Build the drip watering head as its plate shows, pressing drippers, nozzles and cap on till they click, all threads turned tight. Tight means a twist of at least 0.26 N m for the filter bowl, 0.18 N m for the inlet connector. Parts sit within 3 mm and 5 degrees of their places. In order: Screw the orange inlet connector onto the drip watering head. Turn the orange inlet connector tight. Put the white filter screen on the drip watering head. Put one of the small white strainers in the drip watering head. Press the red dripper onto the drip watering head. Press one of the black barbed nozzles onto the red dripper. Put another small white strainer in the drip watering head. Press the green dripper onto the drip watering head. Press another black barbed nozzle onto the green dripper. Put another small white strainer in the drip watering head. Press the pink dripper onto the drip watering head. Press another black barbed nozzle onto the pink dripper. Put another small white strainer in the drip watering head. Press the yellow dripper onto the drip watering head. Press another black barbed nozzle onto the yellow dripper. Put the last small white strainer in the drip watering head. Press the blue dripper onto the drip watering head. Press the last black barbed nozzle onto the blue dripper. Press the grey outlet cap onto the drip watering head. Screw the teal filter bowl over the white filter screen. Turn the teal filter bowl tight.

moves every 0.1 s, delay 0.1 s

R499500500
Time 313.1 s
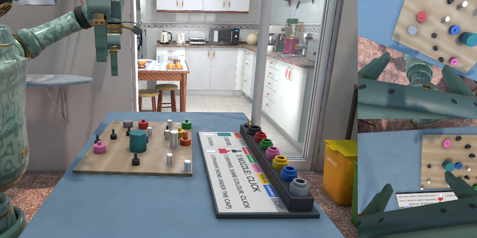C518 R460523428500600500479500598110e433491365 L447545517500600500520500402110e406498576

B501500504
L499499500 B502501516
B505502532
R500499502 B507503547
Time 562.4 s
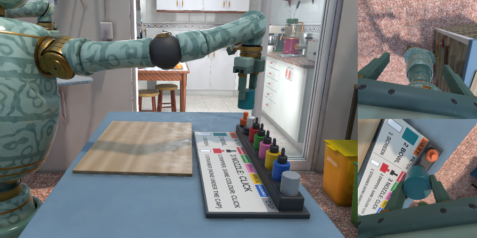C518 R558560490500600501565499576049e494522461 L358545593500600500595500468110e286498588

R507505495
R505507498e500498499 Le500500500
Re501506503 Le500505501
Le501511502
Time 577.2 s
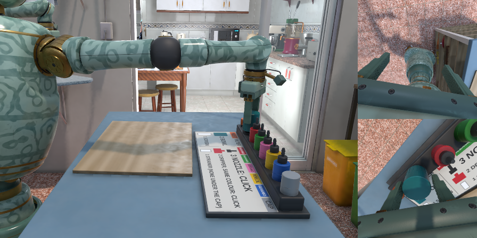C518 R562577487500600500459500409059e494522461 L358545593500600500595500468110e286498588

R500500500500445499500
R500499500500445500500
R500499499500445500500
R500500499500445499500
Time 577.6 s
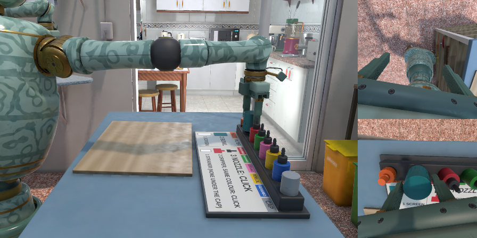C518 R562577487500600500537500407059e494523461 L358545593500600500595500468110e286498588

R500499500501445499500
R499499500500445499500
R499500500500445499500
R500499499500445499500
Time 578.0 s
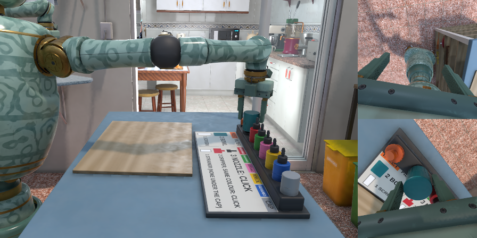C518 R562577487500600500593500463059e494521461 L358545593500600500595500468110e286498588

R500499499500445500500
R500499500500445500500e499502501
R499500500500445500500
R499500500501445499500
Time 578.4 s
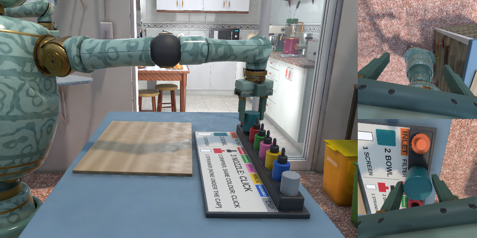C518 R562577487500600500591500542059e494521461 L358545593500600500595500468110e286498588

R500500499501445499500
R500499500500459499500
R499500500500481500500
hold
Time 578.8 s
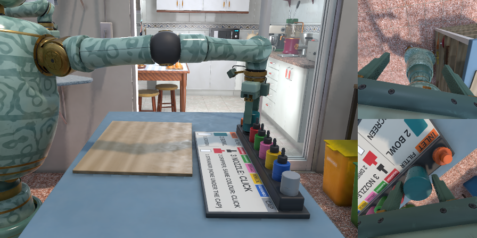C518 R562577487500600500546500589059e494519461 L358545593500600500595500468110e286498588

R500499499500500500487
hold
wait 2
R500499499500500500496
R500499499500514500500e500504499
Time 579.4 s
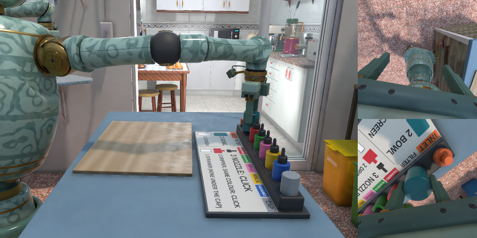C518 R562577487500600500545500589050e494519461 L358545593500600500595500468110e286498588

R500499499500536501500
R499500499500551501500
R499500499500555501500
R499500499500555501500
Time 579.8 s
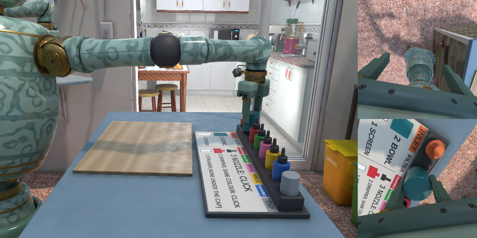C518 R562577487501600501578499562050e494520461 L358545593500600500595500468110e286498588

R499500499500555502500
R499499499500555502500
R499499499500555502500
R498499499500555502500
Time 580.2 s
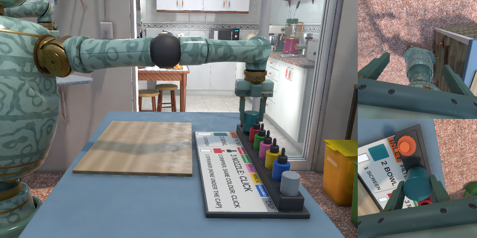C518 R562578487501600500599499486050e494521461 L358545593500600500595500468110e286498588

R498499499501555502500
R498499499501555502500
R498499499501555502500
R498499499501555502500
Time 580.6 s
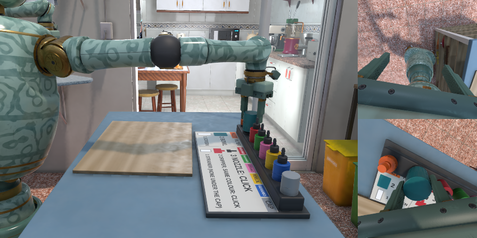C518 R562578487501600499558499419049e494521461 L358545593500600500595500468110e286498588

R498499500502555501500e500503498
R498499500502556501500
R498499500502555501500
R498499500502555501500
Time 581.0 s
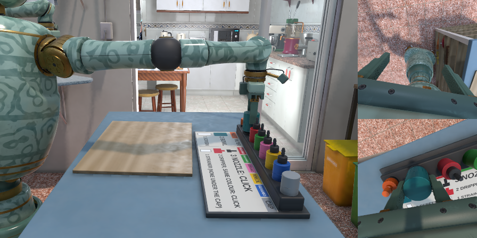C518 R562578487501600499481499402049e494523461 L358545593500600500595500468110e286498588

R498499500502555501500
R498499501501555501500
R499499501501555501500
R499499500501555501500
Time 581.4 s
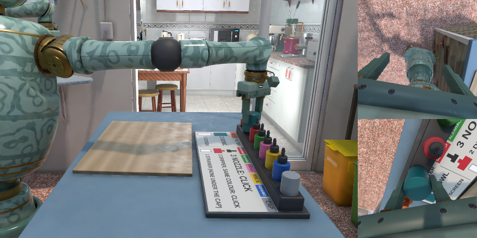C518 R562578487500600499416500446049e494523461 L358545593500600500595500468110e286498589

R498499500501555501500
R498499500501555501500
R499499500501555501500
R499499500501555501500
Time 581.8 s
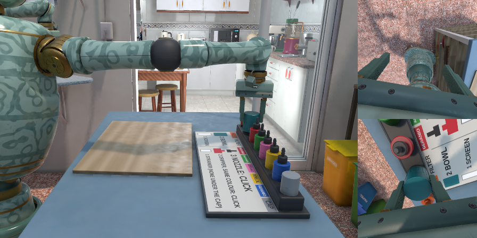C518 R562578487501600499403501524049e494523461 L358545593500600500595500468110e286498588

R499499500501556501500
R499499500501555501500
R499499500501555501500
R499499500501541501500
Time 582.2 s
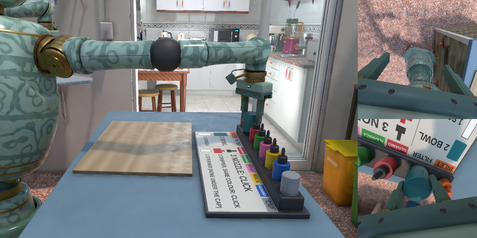C518 R562578487501600499450501587049e494523461 L358545593500600500595500468110e286498588

R499499500502519501500
R499499500502505501500
hold
R499499500502500501510
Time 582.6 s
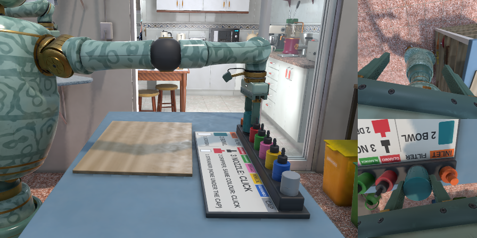C518 R562578487501600499485501599049e494523461 L358545593500600500595500468110e286498588

R500499500501500501509
R500499500
R500500500501486500500
R500499500501464499500
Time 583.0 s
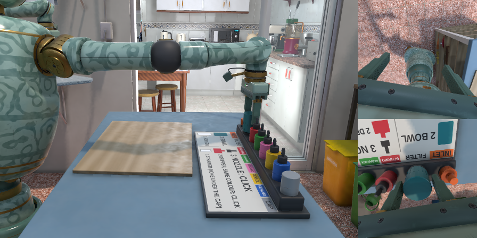C518 R562578487500600499486501599058e494524461 L358545593500600500595500468110e286498588

R500499500501449499500
R499499500500445500500
R500500500500445500500
R500500500500445499500
